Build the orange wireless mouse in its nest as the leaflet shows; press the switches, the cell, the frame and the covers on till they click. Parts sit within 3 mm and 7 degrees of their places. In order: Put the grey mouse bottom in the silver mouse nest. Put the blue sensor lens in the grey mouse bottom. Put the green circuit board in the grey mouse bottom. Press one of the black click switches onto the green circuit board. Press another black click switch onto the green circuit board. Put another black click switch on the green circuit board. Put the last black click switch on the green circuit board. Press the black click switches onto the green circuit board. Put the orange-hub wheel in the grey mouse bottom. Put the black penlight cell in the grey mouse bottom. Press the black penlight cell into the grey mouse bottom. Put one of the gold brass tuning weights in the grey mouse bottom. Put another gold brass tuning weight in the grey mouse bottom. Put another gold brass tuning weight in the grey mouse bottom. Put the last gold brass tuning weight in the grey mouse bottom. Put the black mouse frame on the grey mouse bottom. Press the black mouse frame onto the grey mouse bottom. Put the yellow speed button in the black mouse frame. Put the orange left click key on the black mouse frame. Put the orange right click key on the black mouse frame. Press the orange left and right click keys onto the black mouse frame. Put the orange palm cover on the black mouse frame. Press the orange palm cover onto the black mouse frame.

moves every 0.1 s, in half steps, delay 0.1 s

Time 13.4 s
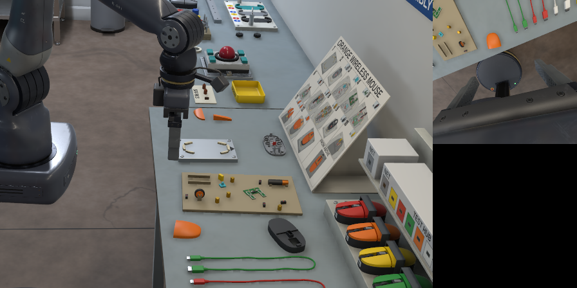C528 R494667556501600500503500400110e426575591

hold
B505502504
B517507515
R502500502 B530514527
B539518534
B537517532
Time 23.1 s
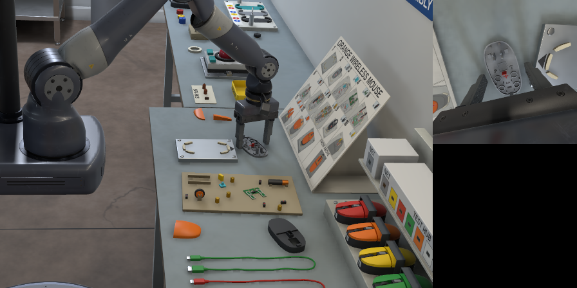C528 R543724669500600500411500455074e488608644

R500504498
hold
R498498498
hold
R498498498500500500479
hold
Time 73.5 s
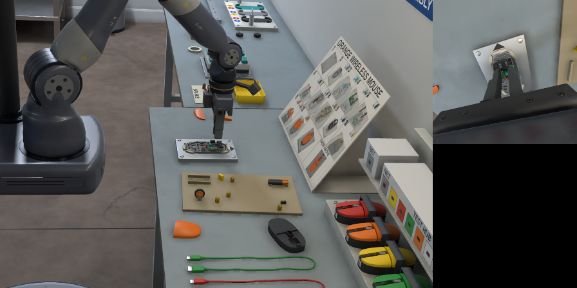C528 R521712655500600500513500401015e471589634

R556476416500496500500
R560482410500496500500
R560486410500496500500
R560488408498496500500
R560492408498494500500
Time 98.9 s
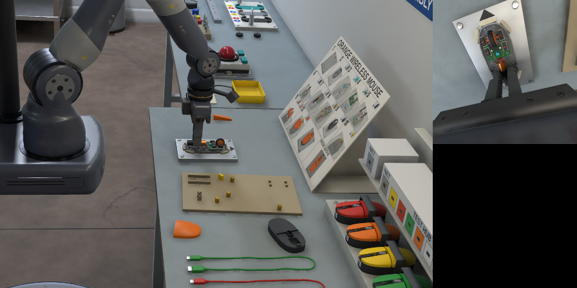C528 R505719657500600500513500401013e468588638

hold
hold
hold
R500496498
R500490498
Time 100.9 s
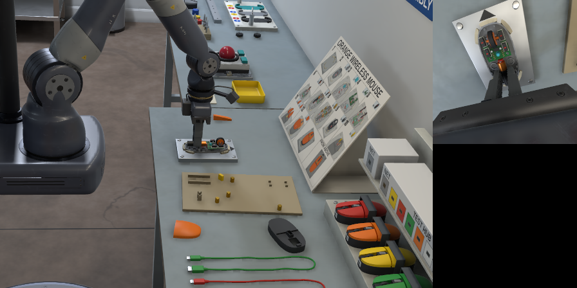C528 R505720657500600500513500401013e469588638

hold
hold
R500496498
R500488498
hold
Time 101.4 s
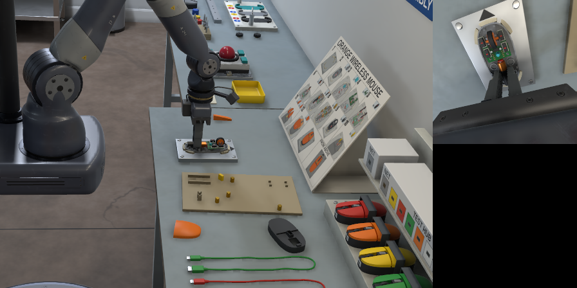C528 R506719657500600500513500401013e468588637

R500498498
R500506500
R500510500
R498508498
hold
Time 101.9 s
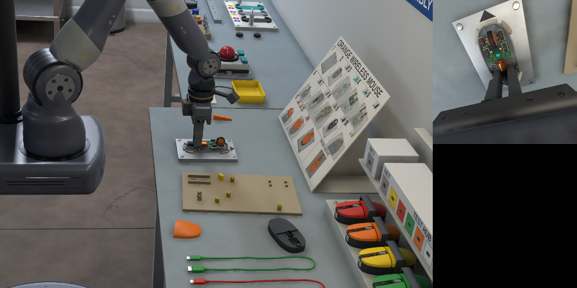C528 R506720657500600500513500401013e469589638

hold
hold
R498502498500500500510
R498502498500500500506
hold
hold
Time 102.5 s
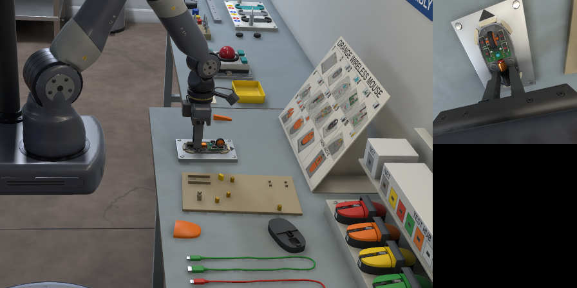C528 R506720657500600500513500401019e469589638

R500496498
R500492498
R500486498
R500482500
R498484500
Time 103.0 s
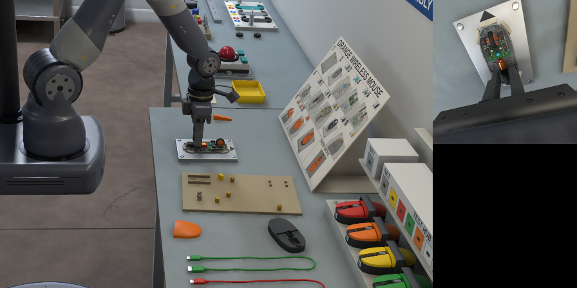C528 R506718657500600500513500401019e468588637

hold
R498498498
R498498498500500500481
hold
hold
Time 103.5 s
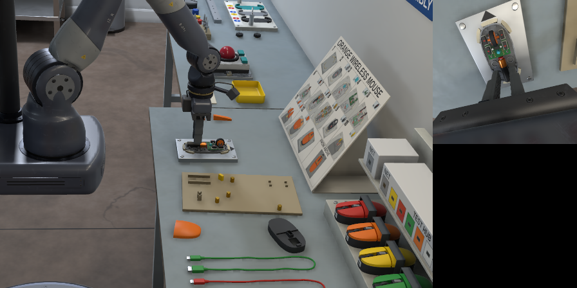C528 R505717657500600500513500401014e467587637

R500500498
hold
hold
R500500500
R498508500
R498514498
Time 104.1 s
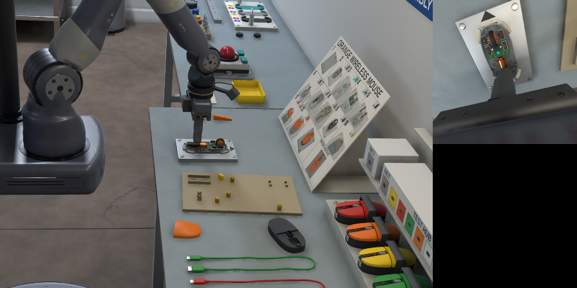C528 R506717657500600500513500401000e467587637

R498516498
R500516498
R500520498
R500526498
hold
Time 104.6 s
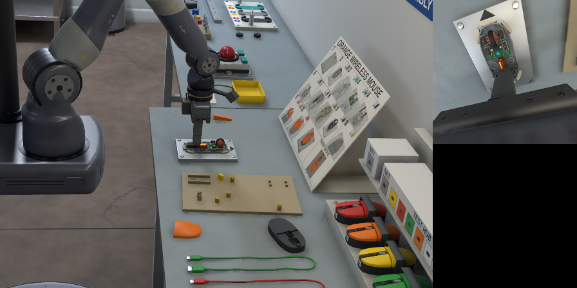C528 R505719657500600501513500401000e468588638

R500524498
R500514498
R500504498
R500502498
hold
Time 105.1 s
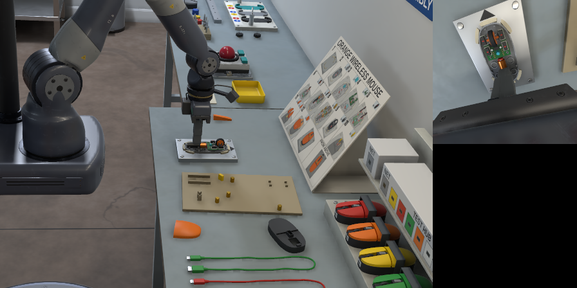C528 R505719657500600500513500401000e468588637

hold
R500492498500498500517
R502480496
R508470486500494500500
R518464470500488500500
R534464450500480500500
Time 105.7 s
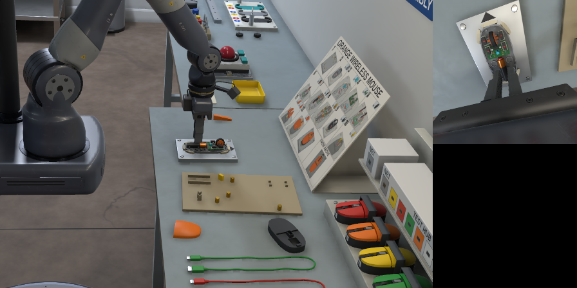C528 R506715656500600500515500401017e466586636

R546470432500474500500
R554476420500470500500
R556480414500466500500
R558486412500466500500
R556494416498468500500
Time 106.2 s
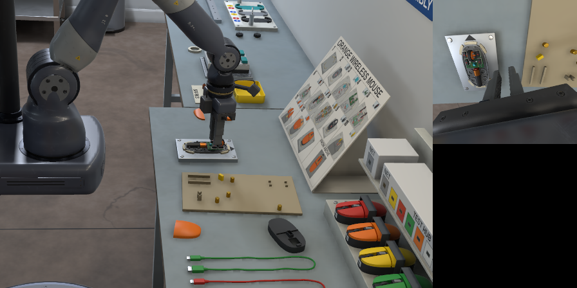C528 R520707636500600501542501409017e469585622

R546504428498474500500
R536512442500480500500
R524520462500486498500
R510522482498492498500
R502514494
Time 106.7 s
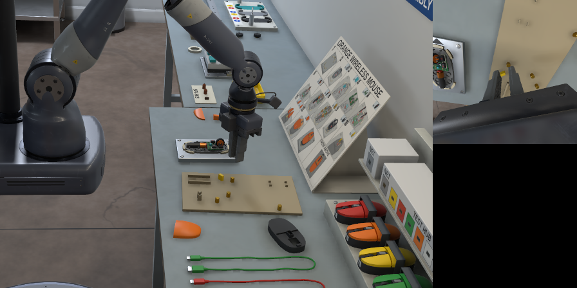C528 R530709621500600501558501419017e475588617

hold
R500500500500500500500
hold
hold
R492512496500498500500
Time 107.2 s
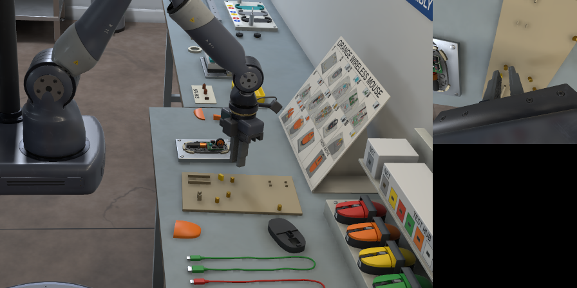C528 R531711620500600500560500420017e476590617

R488526492
R492532494
R496532498
R498528500
R498520500
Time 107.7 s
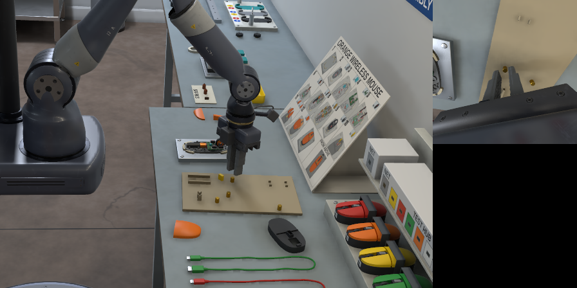C528 R530718619500600500560500420017e481593616

R498514500
R498510498
hold
hold
hold
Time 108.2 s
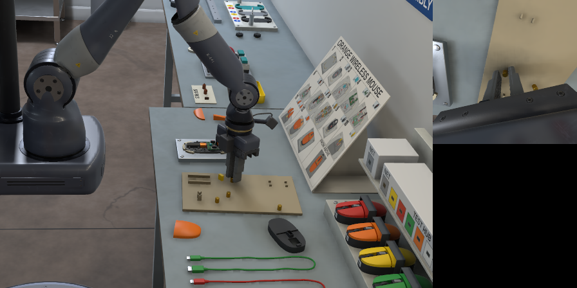C528 R530722619500600500560500420017e482594616

R498498500500500500483
hold
hold
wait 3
R500494500
R500486500
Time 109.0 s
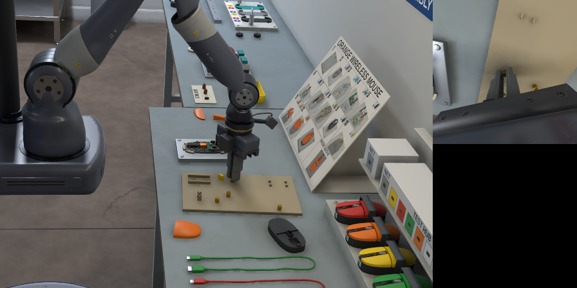C528 R529721619500600500560500420009e482594617

R496474504500494500500
R492462512500488500500
R484460530498476502500
R472466552496464504500
R464474572494452506500
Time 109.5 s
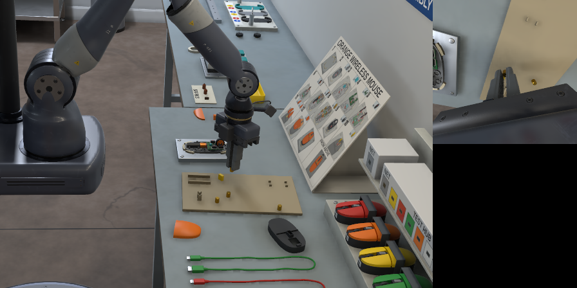C528 R528714623499600499568500426009e477590618

R458482582492446506500
R458492582492442506500
R458496582492442504500
R460500582492442504500
R462506580492444502500
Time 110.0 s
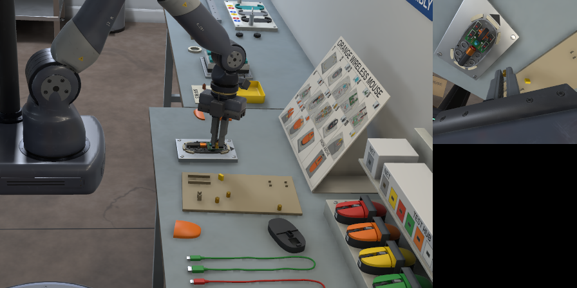C528 R516710646498599489596499474009e469587634

R466514572494452502500
R470522560496462500500
R480526542498472500500
R488528520498482500500
R496520504
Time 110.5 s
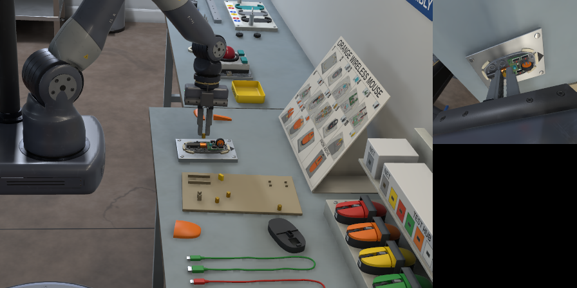C528 R509715662502599484600500509009e467590644

R498510498500498500500
hold
hold
hold
R500502498
R500506498
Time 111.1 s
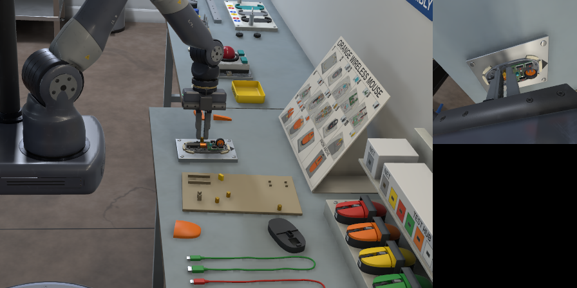C528 R509718662502599483599500513009e469591646

R500508498
R500506500
R500502502
R498500502
R498500500504500500500
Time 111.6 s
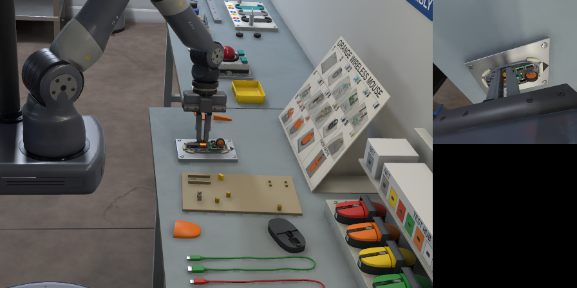C528 R509719663502598483599500513009e469592646

R500500500510500500500
R500500498516500502500
R500500496520500502500
R500500496518500502500
R498500496514500502500
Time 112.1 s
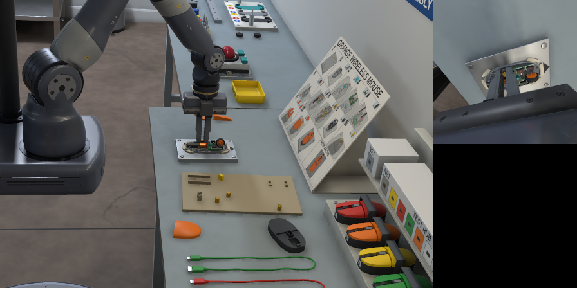C528 R509720663501600497599500513009e470591642

R498500498508500502500
R498498498
hold
hold
R500500498500500500510
R500500498500500500505
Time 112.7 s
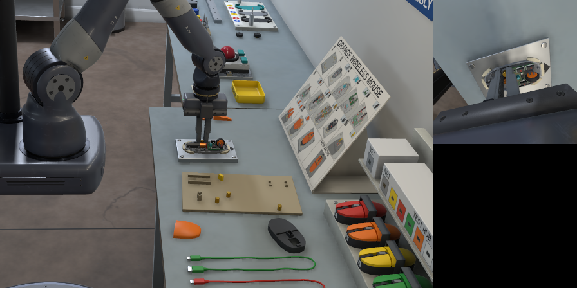C528 R509720662500600500599500513009e470590641

R500498500
R500492498
R500480498500500500504
R502468490500502500500
R506460478502506500500
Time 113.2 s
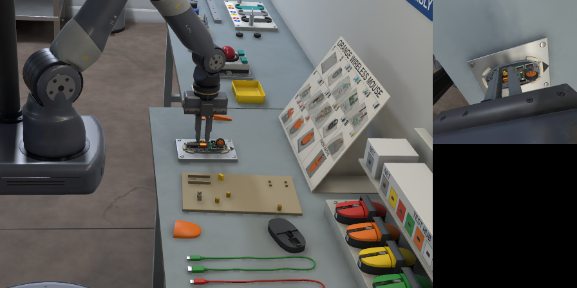C528 R509718662500600500599500513016e469589640

R512462454500512500500
R518466432500518500500
R524470414500522500500
R528474402500524500500
R530480398500524500500
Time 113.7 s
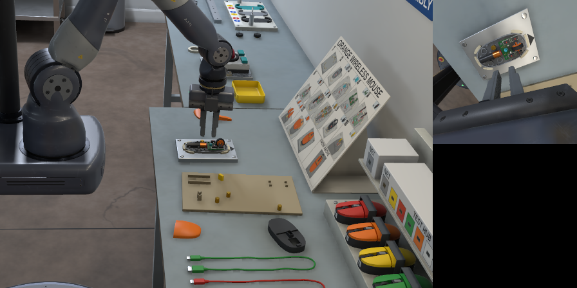C528 R513709649500600501600500500017e465584630

R530486398498526500500
R530492398498526500500
R530496398498526500500
R528500404498524500500
R526506412500522500500
